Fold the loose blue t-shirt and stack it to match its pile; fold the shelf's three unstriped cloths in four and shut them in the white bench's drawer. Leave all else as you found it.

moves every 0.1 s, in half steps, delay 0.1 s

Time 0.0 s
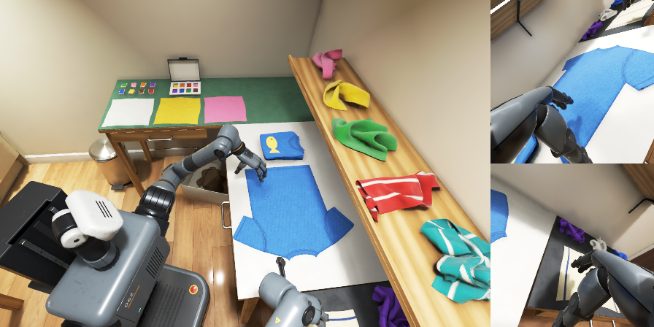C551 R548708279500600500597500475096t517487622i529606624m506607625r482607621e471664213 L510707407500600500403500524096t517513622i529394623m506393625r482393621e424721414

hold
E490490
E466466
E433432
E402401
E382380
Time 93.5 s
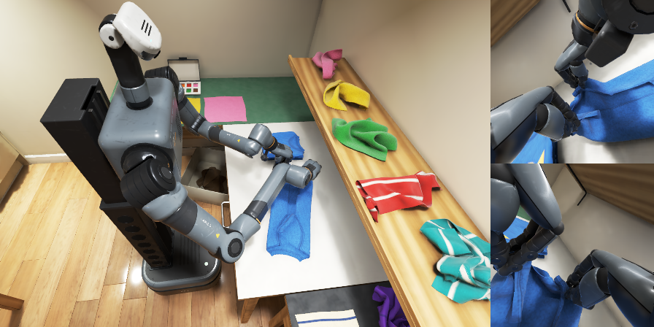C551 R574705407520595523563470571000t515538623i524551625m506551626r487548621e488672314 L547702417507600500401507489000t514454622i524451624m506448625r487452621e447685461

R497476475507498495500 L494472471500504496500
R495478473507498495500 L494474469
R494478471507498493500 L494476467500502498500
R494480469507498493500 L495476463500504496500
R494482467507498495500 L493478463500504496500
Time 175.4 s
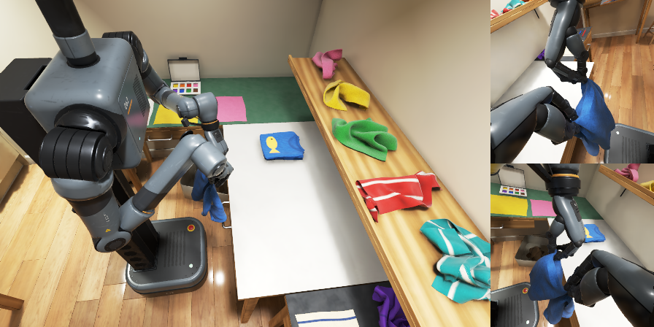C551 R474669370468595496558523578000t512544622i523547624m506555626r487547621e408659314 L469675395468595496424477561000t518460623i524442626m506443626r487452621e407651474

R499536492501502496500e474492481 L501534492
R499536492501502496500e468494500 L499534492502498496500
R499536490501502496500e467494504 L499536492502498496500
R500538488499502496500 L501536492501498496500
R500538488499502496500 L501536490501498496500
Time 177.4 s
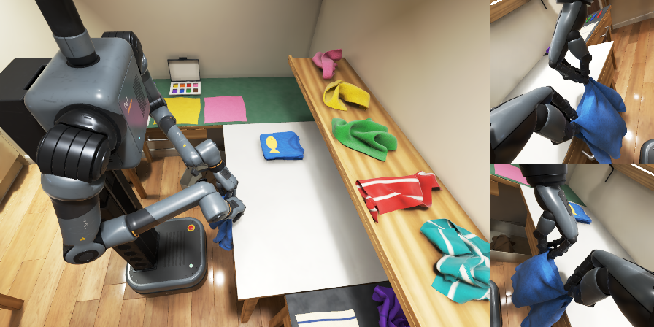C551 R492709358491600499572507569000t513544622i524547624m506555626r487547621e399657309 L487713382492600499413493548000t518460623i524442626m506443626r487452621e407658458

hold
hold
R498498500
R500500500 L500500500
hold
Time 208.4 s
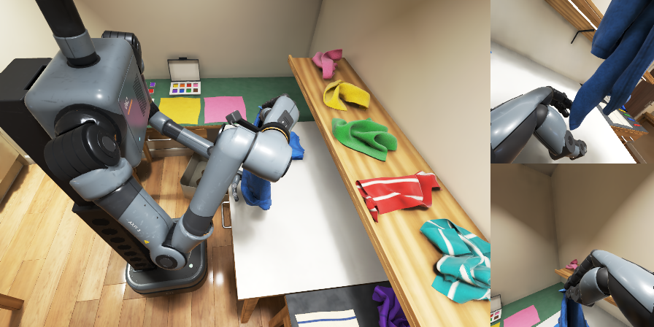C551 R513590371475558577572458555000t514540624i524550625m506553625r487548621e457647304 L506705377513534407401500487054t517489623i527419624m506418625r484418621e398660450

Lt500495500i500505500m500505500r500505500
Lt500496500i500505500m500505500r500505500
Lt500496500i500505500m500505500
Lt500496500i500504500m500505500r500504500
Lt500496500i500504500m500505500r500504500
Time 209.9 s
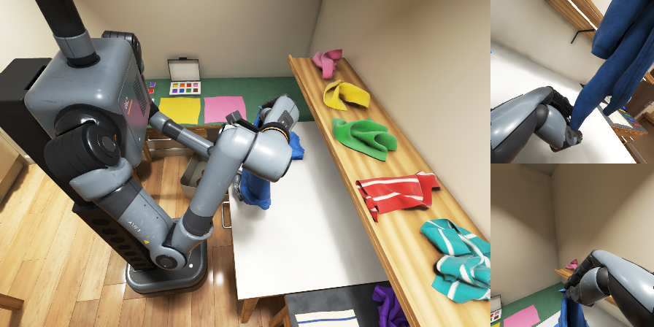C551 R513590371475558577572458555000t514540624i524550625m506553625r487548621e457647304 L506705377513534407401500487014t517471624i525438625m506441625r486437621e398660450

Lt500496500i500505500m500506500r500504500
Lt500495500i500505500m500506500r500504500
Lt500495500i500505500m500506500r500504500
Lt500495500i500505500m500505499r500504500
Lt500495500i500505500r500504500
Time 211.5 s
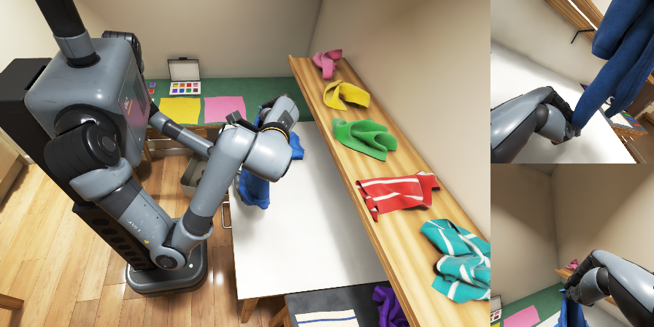C551 R513590371475558577572458555000t514540624i524550625m506554625r487548621e457647304 L506705377513534407401500487000t517463624i524449625m506449626r487452621e398660450

hold
L500500498
L500500498498500500500
hold
hold
L500498500
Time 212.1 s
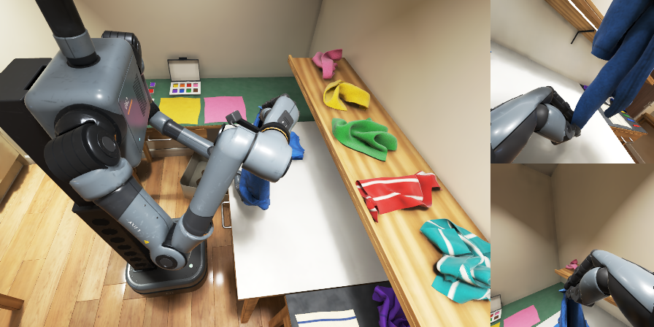C551 R513590371475558577572458555000t514540624i524550625m506554625r487548621e457647304 L506705376513534407401500487000t517463624i524449625m506449626r487452621e398660451

hold
hold
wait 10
R501508492500502502500 L498486516502502498500
R502518482499502504500 L495474536502504498500
R501522476499504506500 L494468548504506499500
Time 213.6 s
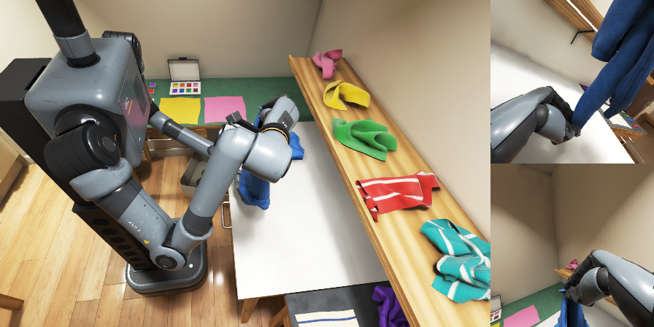C551 R513592370475558578573459555000t514540624i524550625m506554625r487548621e455647303 L506703379512534407401501488000t517463624i524449625m506449626r487452621e396659453

R501526476499504508500 L493462552504506497500
R504530472499506508500e476512499 L495456556505506495500
R504532470499506508500 L495452558504508497500
R504536468497506508500 L495446558504508497500
R504538468497506508500 L495442554505508495500
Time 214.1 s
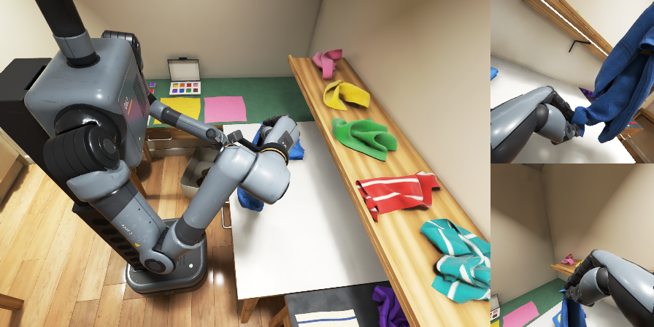C551 R514600362474556578578464551000t514540624i524550625m506554625r487548621e448650302 L504691394508539408400504494000t517463624i524449625m506449626r487452621e393655466

R502540466499506510500 L498436548505510495500
R502542466499508510500 L499432540505510495500
R504546468499508510500 L500428530505508495500
R504546470499506510500 L501424524505508493500
R504546470499506510500 L501420520505508493500
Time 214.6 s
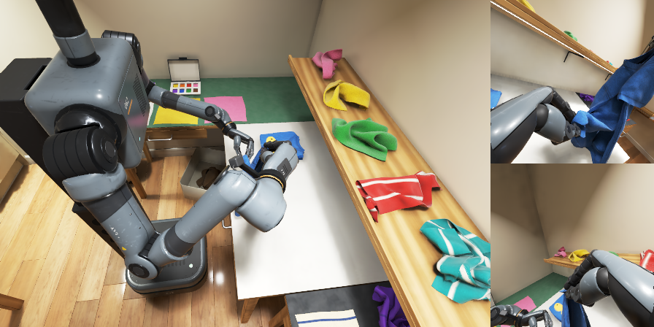C551 R515612354475555579584472546000t514540624i524550625m506554626r487548621e439653300 L503673406503543410400510502000t517463624i524449625m506449626r487452621e392648477

R504548470499508510500 L504418519505508493500
R504550470501508510500 L504416519505508493500
R504550472501506510500 L502414518505508493500
R503550474501506508500 L502412514505508493500e517482522
R503548476503508508500 L504414513505506493500
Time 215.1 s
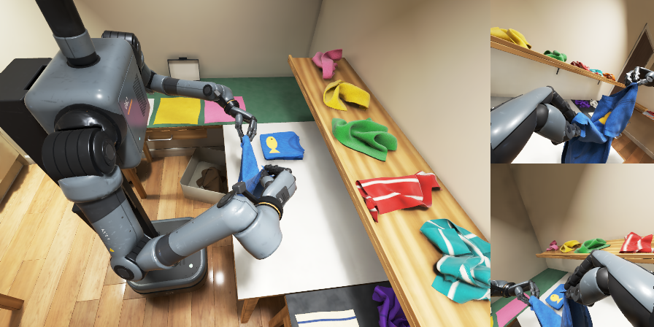C551 R516625346475553581589480540000t514540624i524550625m506554626r487548621e431655300 L503650411500548412402517510000t517463624i524449625m506449626r487452621e396643485

R501548478503508508500e474508511 L505414511505506493500
R501548478501506508500e481508510 L505416511505506493500
R502544482501506508500 L505418509505506493500
R502542484501506508500 L505422507505506495500
R502540484501504506500 L505424505503506494500
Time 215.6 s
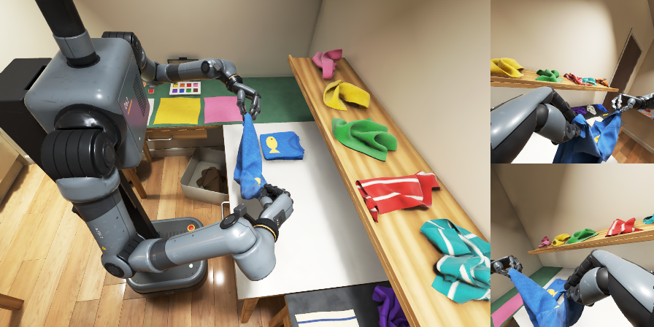C551 R517638340476549584593487534000t514540624i524549625m506554626r487548621e424657302 L505627414498553415404522516000t517463624i524449625m506449626r487452621e404637491

R502536486501504506500 L504430502503506494500
R502532488501504506500 L504438501502504496500
R499526490499504504500 L504448501502504496500
R499516496 L502470500
R500504500500502502500 L500490502
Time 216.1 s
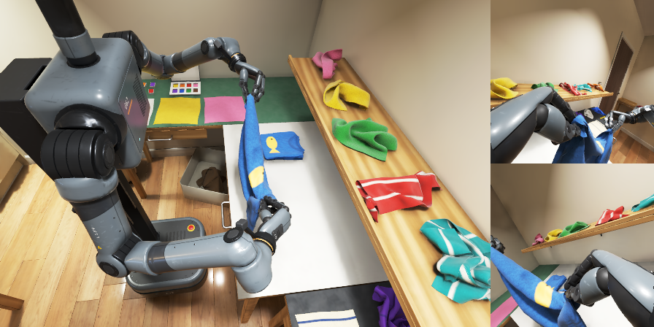C551 R517647337477547585595491530000t514540624i524549625m506554626r487548621e422657302 L506610415497556417406526521000t517463624i524449625m506449626r487452621e412633494

R500500500
hold
hold
hold
hold
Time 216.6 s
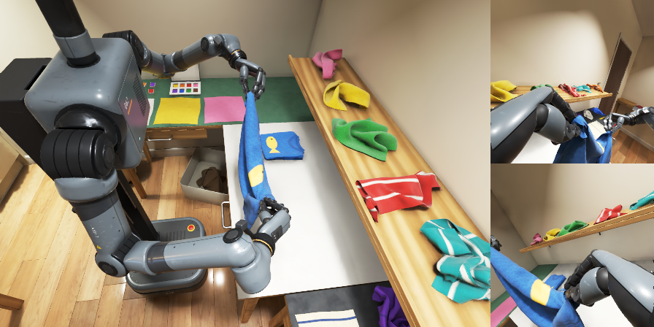C551 R517647337477547585595492530000t514540624i524549625m506554626r487548621e422657302 L506609415497556417406526521000t517463624i524449625m506449626r487452621e412633494

hold
hold
hold
hold
hold
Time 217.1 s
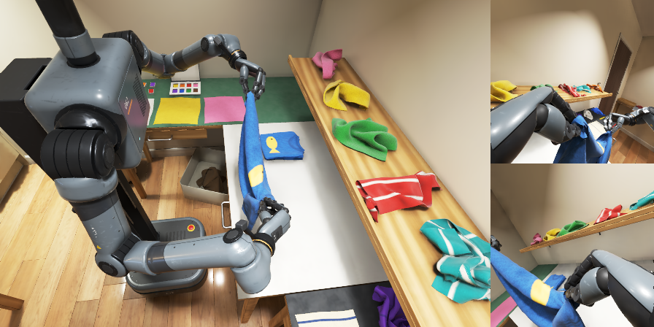C551 R517647337477547585595492530000t514540624i524549625m506554626r487548621e422657302 L506610415497555417406526521000t517463624i524449625m506449626r487452621e412633494

hold
hold
hold
hold
hold
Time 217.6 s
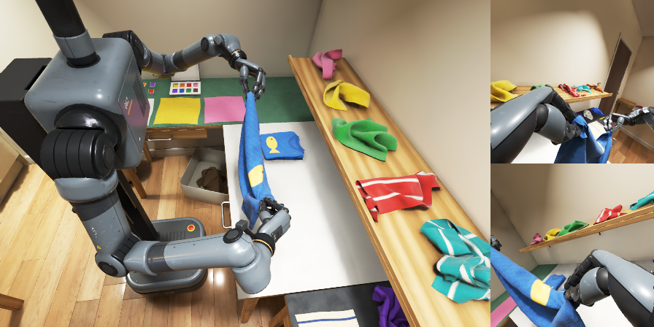C551 R517647337477547585595492530000t514540624i524549625m506554626r487548621e422657302 L506610415497555417406526521000t517463624i524449625m506449626r487452621e412633494

hold
hold
hold
hold
hold
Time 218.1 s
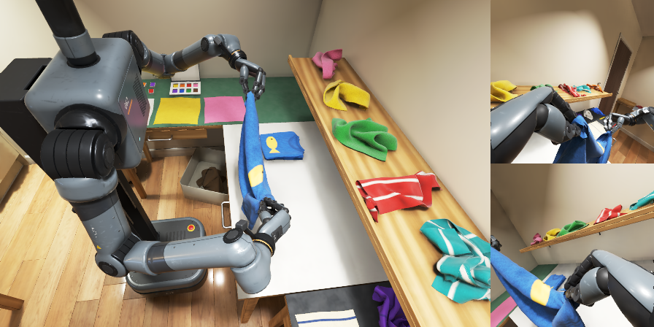C551 R517647337477547585595492530000t514540624i524549625m506554626r487548621e422657302 L506610415497555417406526521000t517463624i524449625m506449626r487452621e412633494

hold
hold
hold
R498502498 L500492498
R497504494t507531485i499485493m500492495r500505501 L503484494500500498500
R497506492502500502500t504503497i501508500m500510499r498518502 L503480492501500496500
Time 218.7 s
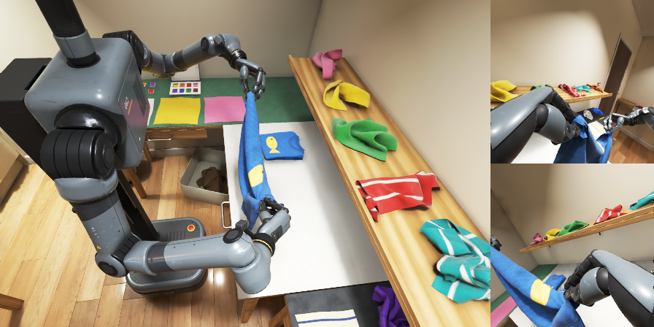C551 R517647337477547585595492530000t514540624i524550625m506554626r487548621e421657302 L506608414497555417406526521000t517463624i524449625m506449626r487452621e413632494

R497506492502502502500t503476500i503530501m500525499r497536502 L503478492501502494500
R497506490502502502500t503466500i503535500m500529499r498527500 L505474493501502494500
R495506489500502502500t502466500i502525499 L505470493501502496500
R495508489499502504500t500484500i501512499r499508498 L503468490501502496500
R495508489501504504500t500496500 L503468490501502494500
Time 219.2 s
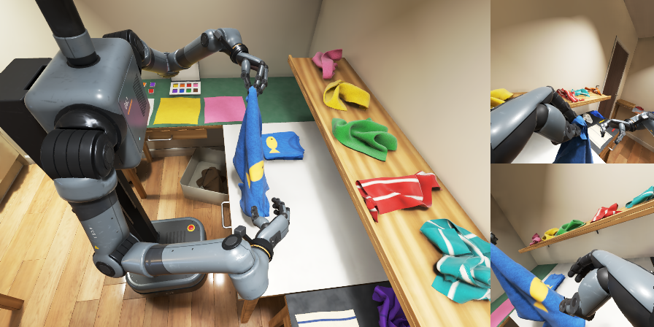C551 R516649334478546586596493528057t517509623i527583625m506583624r484580622e420657302 L507601412498556417407530523000t517463624i524449625m506449626r487452621e419630495

R495508489 L505468491501502492500
R495508489502502502500 L505468489501500494500
R496508487 L505468489501500494500
R496508487499502504500 L505466491501502494500
R496508487499504504500 L505466491501502494500
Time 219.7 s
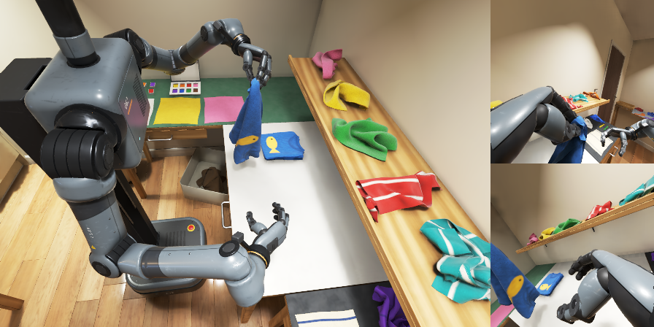C551 R515651331478544587596496526060t517508624i527585625m506585624r484585621e418657301 L509592409501557418410535524000t517463624i524449625m506449626r487452621e426627495

R496508487502504502500 L505468489501502494500
R495508489502502502500 L503470490499502494500
R495508489 L503470490499502494500
R497506492500502502500 L503472492501500494500
R497506492 L503476492501500496500
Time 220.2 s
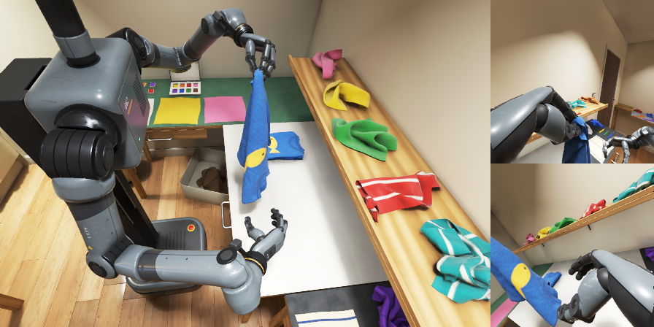C551 R514654328479543588597498524060t517508624i527585625m506585624r484585621e416657301 L510584407502558418412540526000t517463624i524449625m506449626r487452621e432624495

R497506492502502502500 L503478494501502496500
R497504494 L502482496
R498502498 L502490498
L500496498
hold
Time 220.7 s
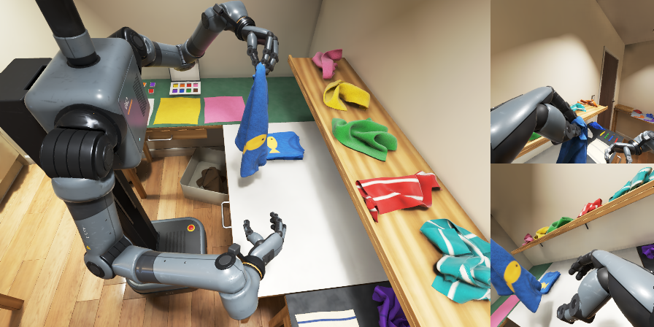C551 R514655326480542589597499523060t517508624i527585625m506585624r484585621e416657301 L511580405503558419413542527000t517463624i524449625m506449626r487452621e435622494

hold
hold
hold
hold
hold
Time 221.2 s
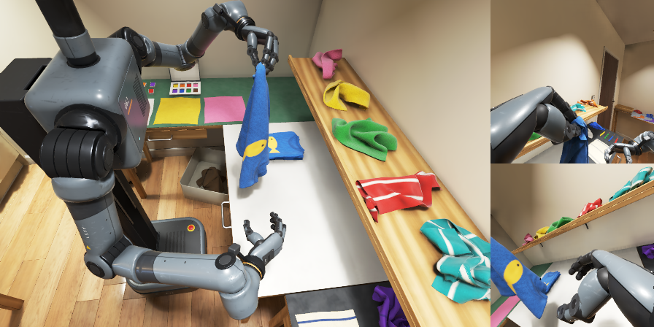C551 R514655326480542589597499523060t517508624i527585625m506585624r484585621e416657301 L511580405503558419413542527000t517463624i524449625m506449626r487452621e435622494

hold
hold
hold
hold
hold
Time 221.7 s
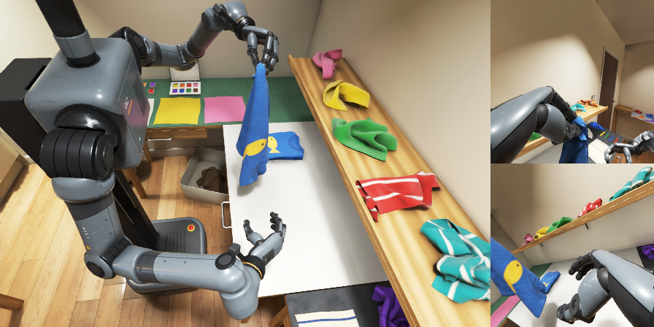C551 R514655326480542588597499523060t517508624i527585625m506585624r484585621e416657301 L511580405503558419413542527000t517463624i524449625m506449626r487452621e435622494

hold
hold
hold
hold
hold
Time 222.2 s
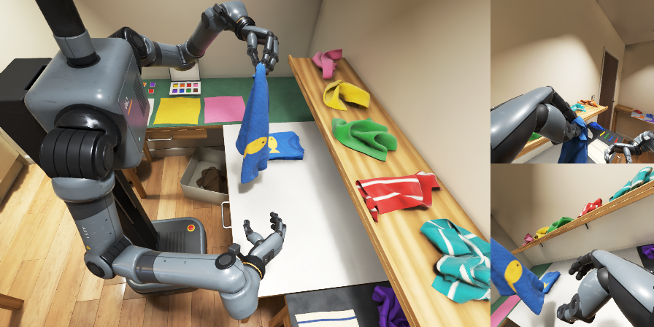C551 R514655326480542588597499523060t517508624i527585625m506585624r484585621e416657301 L511580405503558419413542527000t517463624i524449625m506449626r487452621e435622494

hold
hold
hold
hold
hold
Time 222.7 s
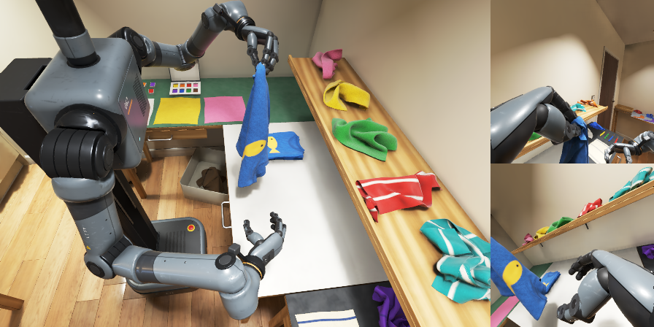C551 R514655326480542588597499523060t517508624i527585625m506585624r484585621e416657301 L511580405503558419413542527000t517463624i524449625m506449626r487452621e435622494

hold
hold
hold
hold
hold
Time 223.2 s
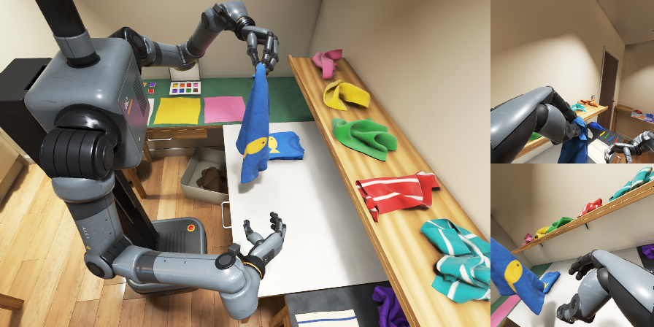C551 R514655326480542588597499523060t517508624i527585625m506585624r484585621e416657301 L511580405503558419413542527000t517463624i524449625m506449626r487452621e435622494

hold
hold
hold
hold
hold
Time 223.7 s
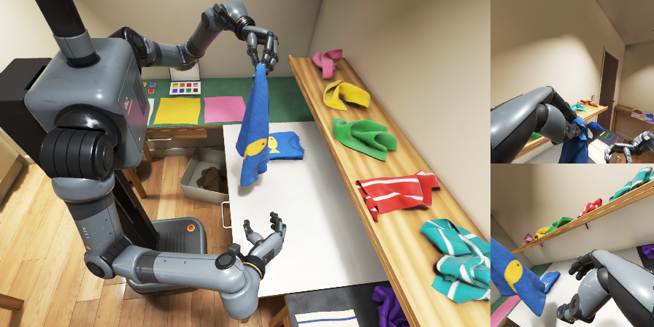C551 R514655326480542588597499523060t517508624i527585625m506585624r484585621e416657301 L511580405503558419413542527000t517463624i524449625m506449626r487452621e435622494

hold
hold
hold
hold
hold
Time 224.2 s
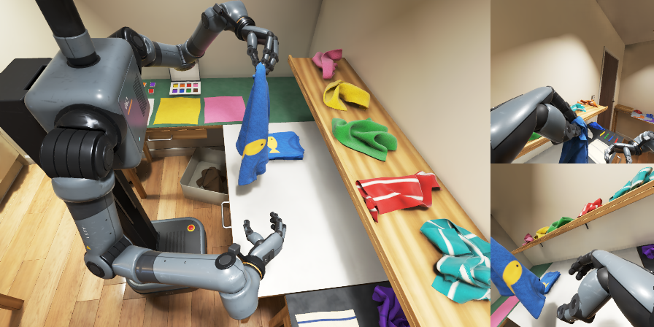C551 R514655326480542588597499523060t517508624i527585625m506585624r484585621e416657301 L511580405503558419413542527000t517463624i524449625m506449626r487452621e435622494

hold
hold
hold
hold
hold
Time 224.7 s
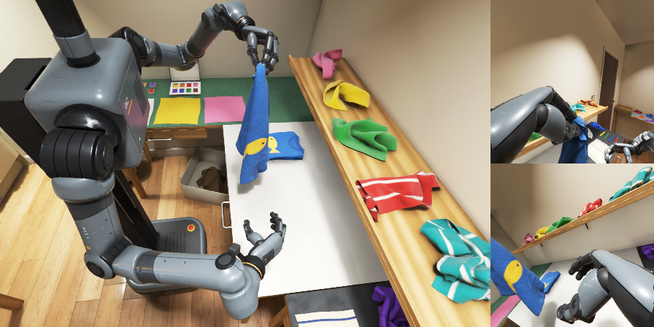C551 R514655326480542588597499523060t517508624i527585625m506585624r484585621e416657301 L511580405503558419413542527000t517463624i524449625m506449626r487452621e435622494

hold
hold
hold
hold
hold
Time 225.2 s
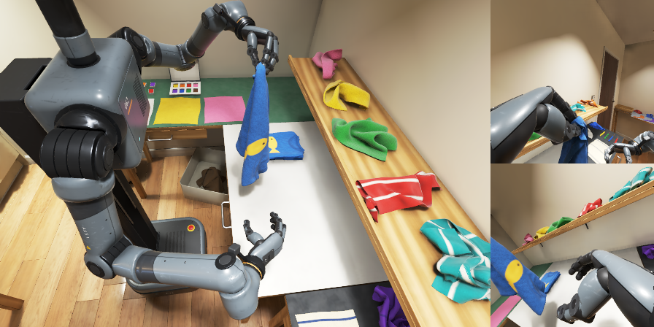C551 R514655326480542588597499523060t517508624i527585625m506585624r484585621e416657301 L511580405503558419413542527000t517463624i524449625m506449626r487452621e435622494

hold
hold
hold
hold
hold
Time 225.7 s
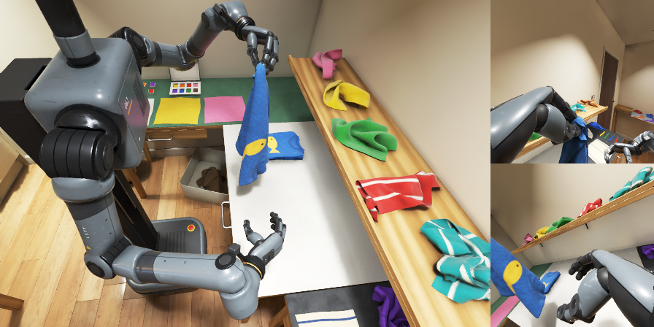C551 R514655326480542588597499523060t517508624i527585625m506585624r484585621e416657301 L511580405503558419413542527000t517463624i524449625m506449626r487452621e435622494

hold
hold
hold
hold
hold
hold
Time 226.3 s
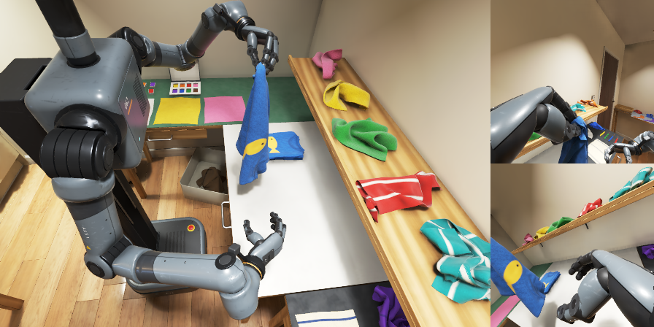C551 R514655326480542588597499523060t517508624i527585625m506585624r484585621e416657301 L511580405503558419413542527000t517463624i524449625m506449626r487452621e435622494

hold
hold
hold
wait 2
R494508501494500499500 L510500499
R486518502490498499500 L518500498500498498500
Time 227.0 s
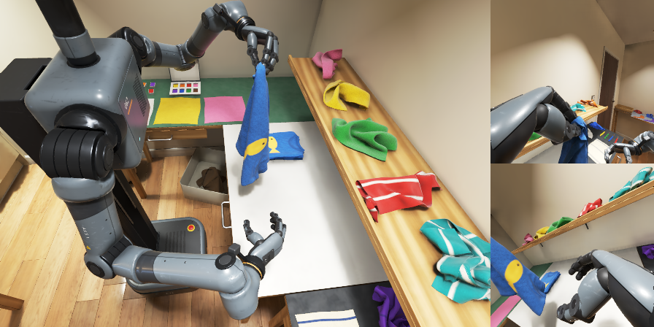C551 R513655326480544588597499523060t517508624i527585625m506585624r484585621e415657301 L512580405503558419413542527000t517463624i524449625m506449626r487452621e435622494

R482524502486498496500 L523500497500496500500
R481528504486496496500 L525500497500496500500
R479528505484496496500 L527500495500496500500
R477528505484496496500 L529502496500494500500
R477530507483496494500 L529500494
